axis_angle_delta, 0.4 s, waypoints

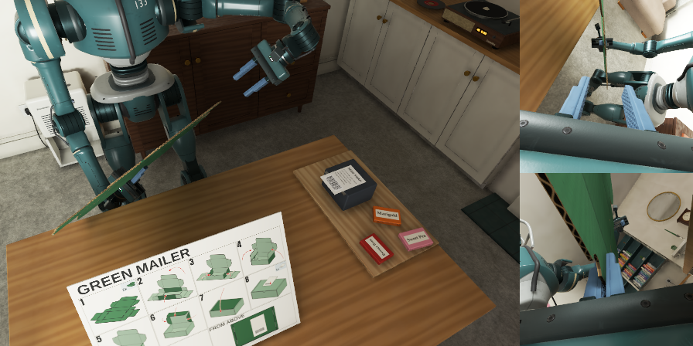R 353 -79 857, 19 64 74, 74 40 -54, 3. L 426 240 1125, -19 -76 -62, -85 -18 49, 45. Base. Camera 1191 -119 1688, -59 33 -74, 45 89 4

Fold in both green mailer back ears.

right position: 1.4 2.5 -1.0; rotation: 0.04 -0.15 -0.99 16.6; gripper: 0.0
left position: 3.7 -7.5 -3.3; rotation: -0.35 0.94 -0.04 3.3
base: 0.0 0.0 0.0
